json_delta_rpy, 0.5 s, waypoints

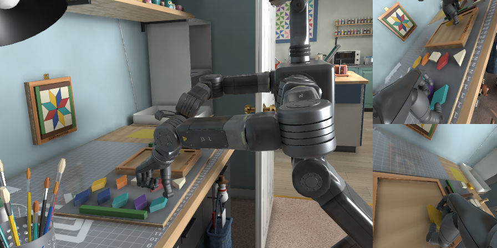R 457 59 920, 3 3 -100, 71 -71 0, 18, tips 17 24 107, 17 69 108, 6 45 63, -10 43 56, -22 42 51. L 381 396 915, 0 0 -100, -81 59 0, 29, tips 16 -16 107, 16 -78 107, 6 -44 74, -10 -40 66, -21 -39 60. Base. Camera 56 1191 1302, 28 -93 -22, -96 -28 -4

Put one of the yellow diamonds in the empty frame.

{"right": {"position": {"x": -0.4, "y": -0.1, "z": 0.3}, "grip": 0.03, "thumb": {"thumb_x": 0.6, "thumb_y": 9.8, "thumb_z": -3.4}, "index": {"index_x": 2.2, "index_y": -9.9, "index_z": -3.4}, "middle": {"middle_x": 0.0, "middle_y": 0.0, "middle_z": -0.1}, "ring": {"ring_x": -0.1, "ring_y": 0.2, "ring_z": -0.1}, "little": {"little_x": 0.8, "little_y": -0.8, "little_z": 0.7}}, "left": {"position": {"x": 1.2, "y": -0.9, "z": -41.6}, "thumb": {"thumb_x": 0.0, "thumb_y": 0.3, "thumb_z": -0.7}, "index": {"index_x": 0.0, "index_y": -0.1, "index_z": 0.0}, "middle": {"middle_x": 0.0, "middle_y": -0.4, "middle_z": 0.4}, "ring": {"ring_x": -0.6, "ring_y": 0.0, "ring_z": -0.5}, "little": {"little_x": 0.3, "little_y": 0.2, "little_z": 0.6}}, "base": {"forward": 0.1, "left": 0.0, "turn_left": 0.0}}
